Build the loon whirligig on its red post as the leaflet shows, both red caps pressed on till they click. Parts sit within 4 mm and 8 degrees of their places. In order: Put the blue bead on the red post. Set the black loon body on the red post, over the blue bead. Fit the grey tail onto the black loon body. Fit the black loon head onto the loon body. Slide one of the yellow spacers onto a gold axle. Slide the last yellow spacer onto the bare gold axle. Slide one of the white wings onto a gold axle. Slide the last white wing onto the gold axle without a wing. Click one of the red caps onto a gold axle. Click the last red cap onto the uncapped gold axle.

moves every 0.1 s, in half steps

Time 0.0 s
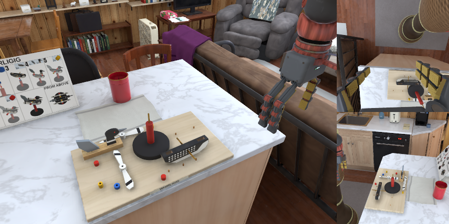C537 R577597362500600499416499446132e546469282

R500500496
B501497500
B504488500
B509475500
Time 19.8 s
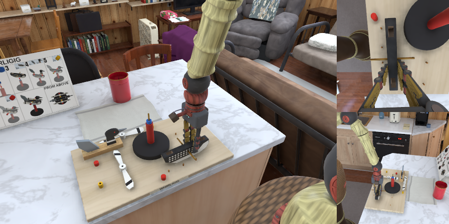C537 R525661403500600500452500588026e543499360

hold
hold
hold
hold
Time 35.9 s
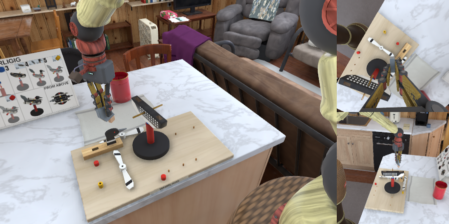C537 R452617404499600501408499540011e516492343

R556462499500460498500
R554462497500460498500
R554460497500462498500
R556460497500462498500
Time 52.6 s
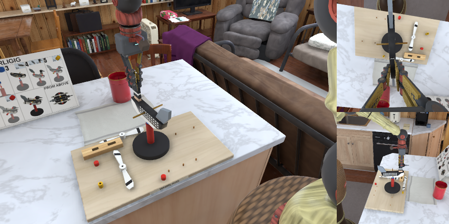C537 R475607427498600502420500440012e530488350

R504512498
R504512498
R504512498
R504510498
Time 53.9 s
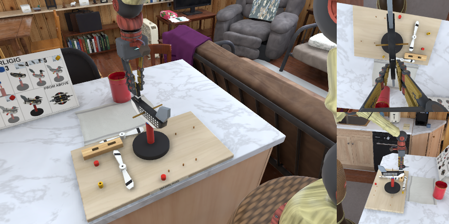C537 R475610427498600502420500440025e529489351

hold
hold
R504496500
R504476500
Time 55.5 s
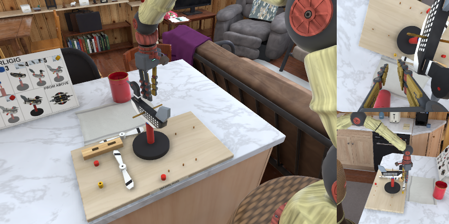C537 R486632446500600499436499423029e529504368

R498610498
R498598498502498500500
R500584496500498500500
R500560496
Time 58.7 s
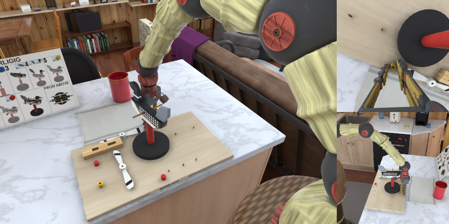C537 R484667443500600500437500422024e522526377

hold
hold
hold
hold
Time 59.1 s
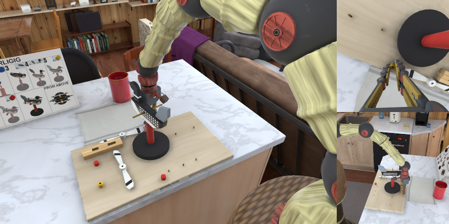C537 R484667443500600500437500422015e522526377

hold
hold
hold
R504476502
R508452504498500502500
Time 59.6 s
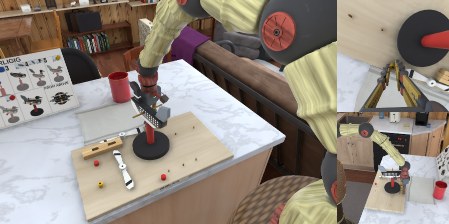C537 R485666443500600500437500422014e523525376

R516436502492502510500
R526444495482504518500
R530452493475504525500
R532462491471504527500
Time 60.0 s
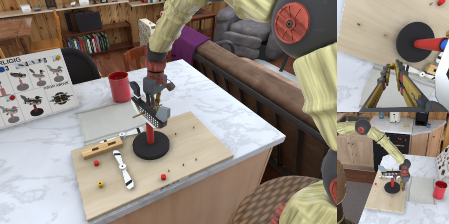C537 R488654443489599490437486424014e530518377

R530470489471504527500
R530470489471504527500
R528470489473504527500
R528468487473504527500
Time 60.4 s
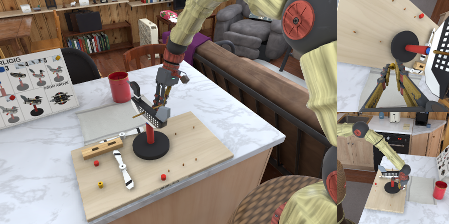C537 R494647441470591473440460431014e541518382

R528470487471504527500
R530470487471504527500
R528470487473504527500
R528468487473506527500
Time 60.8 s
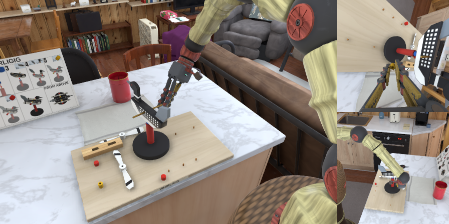C537 R500640439453577458448437443014e550522387

R528470487471506527500
R526470487471504527500
R522474487473504527500
R518478488473504527500
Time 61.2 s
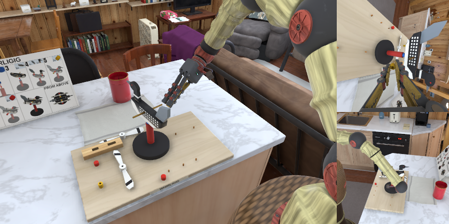C537 R505633437438558447460419458014e558528392

R514482488473504527500
R510486488471504527500
R506488488471504527500
R504492488473504527500
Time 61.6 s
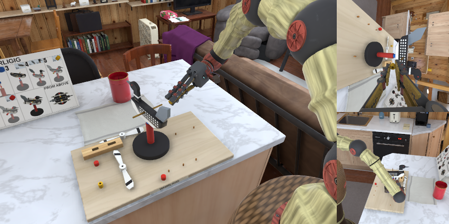C537 R508630435427534440476406476014e564539396

R502494488473506527500
R498496488473506527500
R494496486475504523500
R490496484480502520500
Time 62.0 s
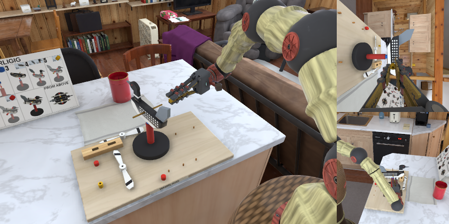C537 R508628434421509439494400493014e566550399

R486498482488502512500
R482500480494502506500
R484500484
R490502488498500502500
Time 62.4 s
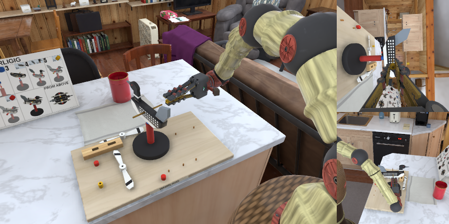C537 R505627431420501440499400500014e564552399

R494502494
hold
R498500496
hold
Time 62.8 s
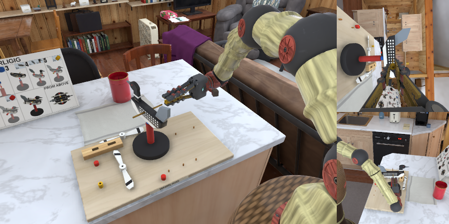C537 R504627431420500440500400500014e564553399

hold
hold
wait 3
R498500496
hold
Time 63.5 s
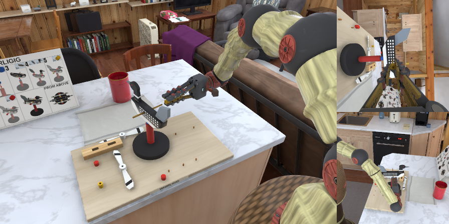C537 R504627430420500440500400500014e564552399

hold
R498502496
hold
R498502494
R496500492
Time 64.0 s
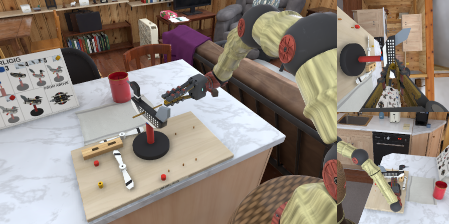C537 R504628430420500440500400500014e564552399

R494500488
R492500488
R492502488
R492502488
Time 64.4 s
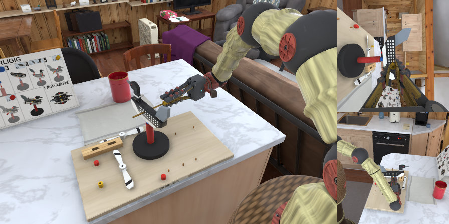C537 R502628428420500440500400500014e563551399

R492502488
R492500490
R490500490
R490500490
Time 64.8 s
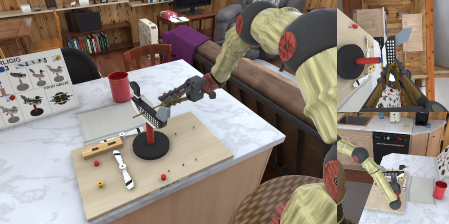C537 R500628427420500440500400500014e562550398

R490502488
R490502490
R490500490
R490500490
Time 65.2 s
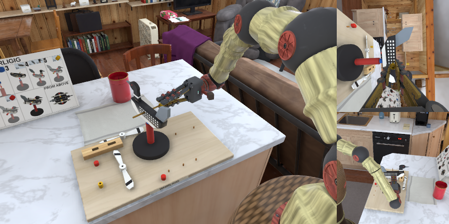C537 R499628425420500440500400500014e561549398

R490500488
R490502488
R490502490
R490502492
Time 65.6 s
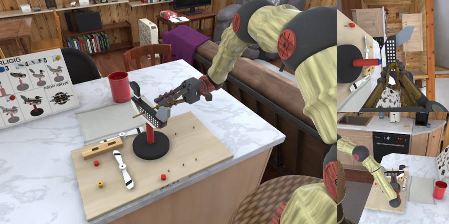C537 R496628424420500440500400500014e559549397

R490500492
R490500490
R490500488
R490500488
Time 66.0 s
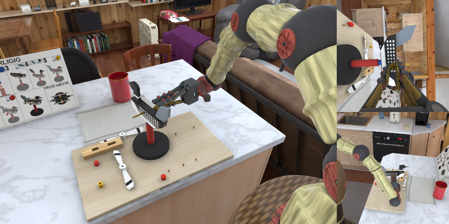C537 R495628422420500440500400500014e558548397

R490500490
R490500490
R490502490
R490502490
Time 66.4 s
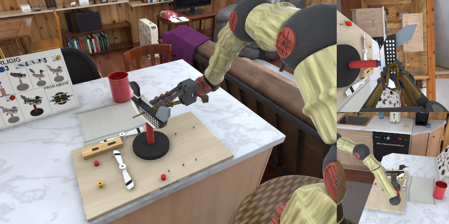C537 R493628421420500440500400500014e557547396

R492502490
R492500490
R492500492
hold
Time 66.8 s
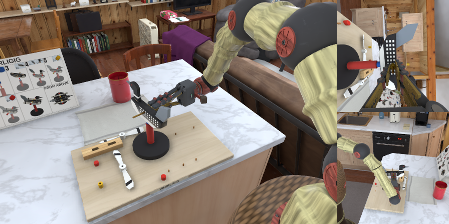C537 R491628420420500440500400500014e556546396

hold
hold
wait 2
R500500496502500500516
hold
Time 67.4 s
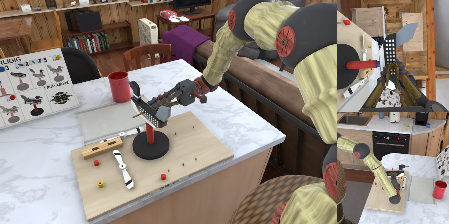C537 R491628420420500440500400500014e556546396

hold
hold
hold
hold
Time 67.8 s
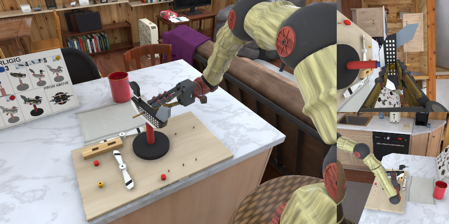C537 R491628419420500440500400500027e556546396

hold
hold
R510502504
R530502521498500500500
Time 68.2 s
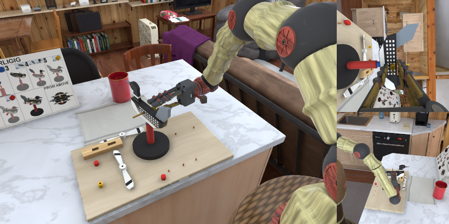C537 R492628420420500440500400500030e556546396

R549494535
R559480545
R545450539
R519420522
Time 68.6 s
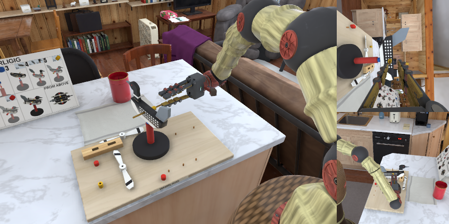C537 R502623429420499440500400501030e563547398

R492400502504500496500
R474396483508500490500
R467418465512500482500
R465456449519498476500
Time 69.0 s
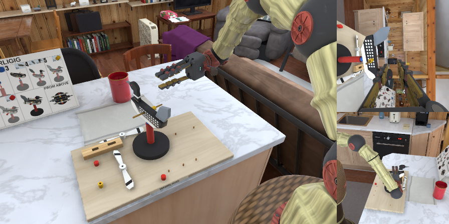C537 R498603427420508441493400495030e561526391

R465488441523498473500
R465506441523500471500
R463514439523500469500
R466516437525500469500
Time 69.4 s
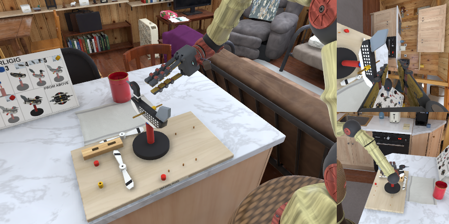C537 R491603415424533444473406481030e556508379

R466514437525500469500
R466512437523500469500
R463516439523498469500
R461524439525498469500
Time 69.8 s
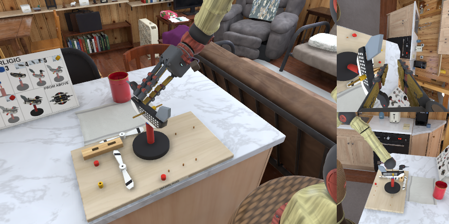C537 R483606403434558451453418466030e550493364

R459534441525500469500
R455544445523500469500
R453556447523500471500
R449568449523500471500
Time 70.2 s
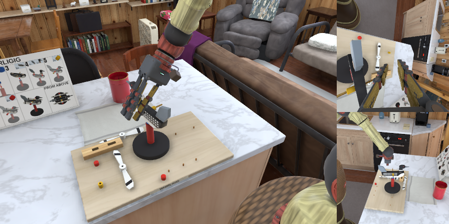C537 R474615391450578462437437454030e541487352

R447576451523500471500
R445580453523500471500
R445580453523500471500
R445580453525502471500
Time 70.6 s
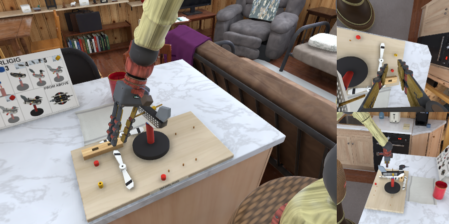C537 R462631381469592476426461445030e527489345

R447580453525502473500
R447578453523500473500
R451572457521500474500
R457566463519500478500
